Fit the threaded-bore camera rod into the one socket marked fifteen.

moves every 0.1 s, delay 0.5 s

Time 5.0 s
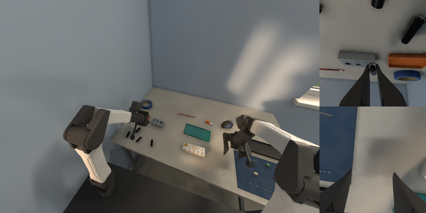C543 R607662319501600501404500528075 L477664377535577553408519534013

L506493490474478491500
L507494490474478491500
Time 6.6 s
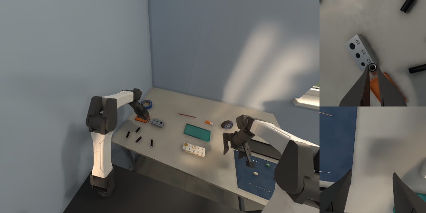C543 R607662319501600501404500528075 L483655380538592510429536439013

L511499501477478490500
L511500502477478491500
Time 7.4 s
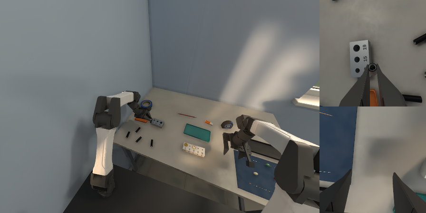C543 R607662319501600501404500528075 L487656382553584491466512407013

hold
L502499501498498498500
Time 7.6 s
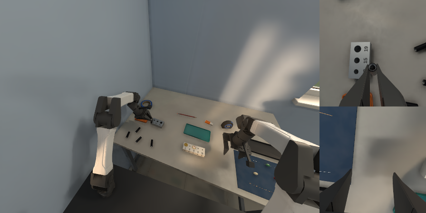C543 R607662319501600501404500528075 L488656382556582490472507404013

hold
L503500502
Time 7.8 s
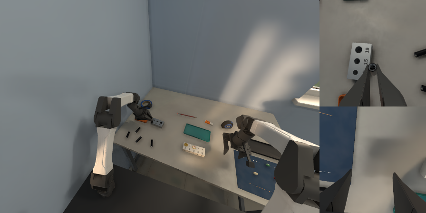C543 R607662319501600501404500528075 L488656382558580489477503403013

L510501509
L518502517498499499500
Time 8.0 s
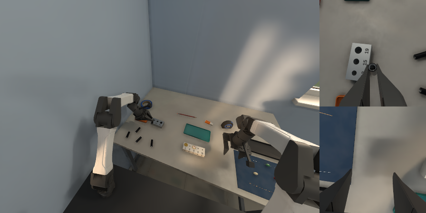C543 R607662319501600501404500528075 L489656382559580488479501402013

L525502524
L528504524
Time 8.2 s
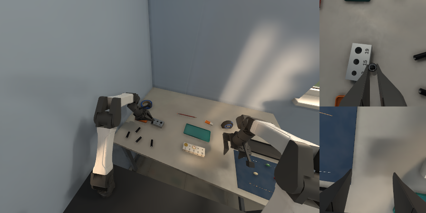C543 R607662319501600501404500528075 L489656382559580488480500402013

L524506518
L517508511496498500500
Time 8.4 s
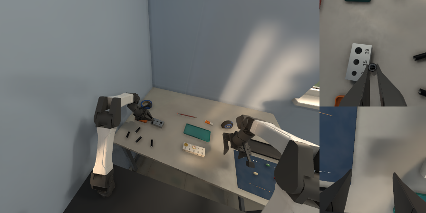C543 R607662319501600501404500528075 L489656382560579488480500402013

L510509505
L505508501
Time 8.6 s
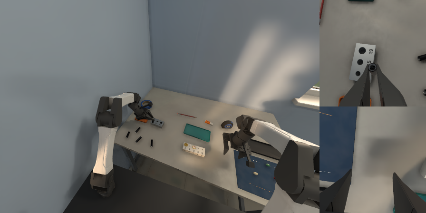C543 R607662319501600501404500528075 L491657385560579488480501402013

L502507500497499500500
hold
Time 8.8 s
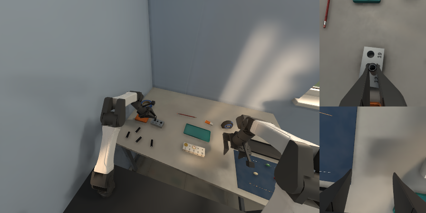C543 R607662319501600501404500528075 L496657390560579489479502402013

hold
hold
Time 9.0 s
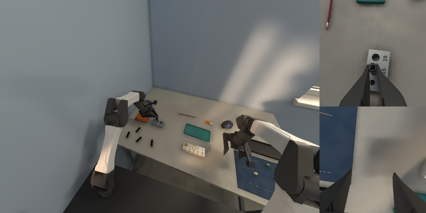C543 R607662319501600501404500528075 L498658392560579489480501402013

L501503499
L501506499
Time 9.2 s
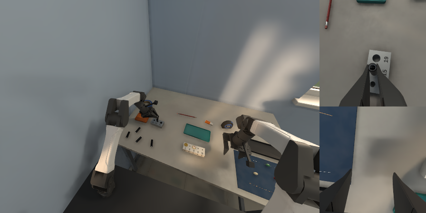C543 R607662319501600501404500528075 L499660392560579488480500402013

L501508499
L501509500
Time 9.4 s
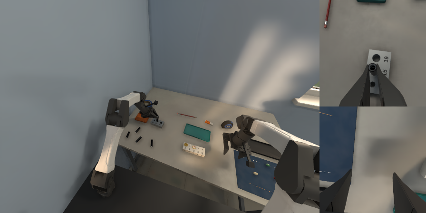C543 R607662319501600501404500528075 L499660392560579488480500402013

L502508500
L502507501
L502506500
L502506501
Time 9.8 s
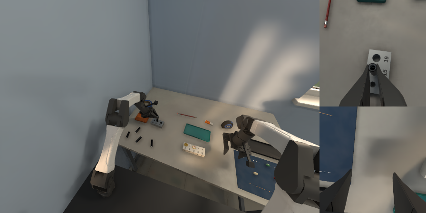C543 R607662319501600501404500528075 L499660392560579487480499402013

hold
hold
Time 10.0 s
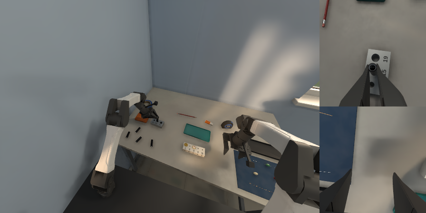C543 R607662319501600501404500528075 L499662391559579487480498402013

hold
hold
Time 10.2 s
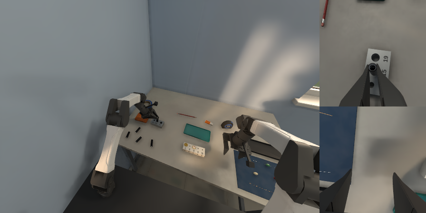C543 R607662319501600501404500528075 L499662391559579487480498402013

L499503500498499497500
L497503501498499494500
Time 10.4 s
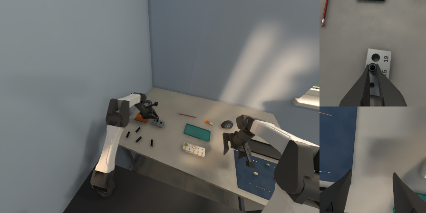C543 R607662319501600501404500528075 L499663392560579487480499402013

L496503501497499490500
L497503500497500488500
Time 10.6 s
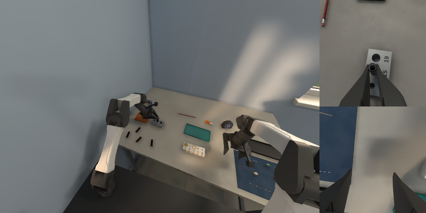C543 R607662319501600501404500528075 L499663392560579487480499402013

L498504500
L499505499
L500506499
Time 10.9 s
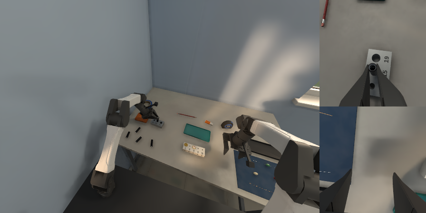C543 R607662319501600501404500528075 L499663392560579487480499402013

L501507499500501498500
L501509499
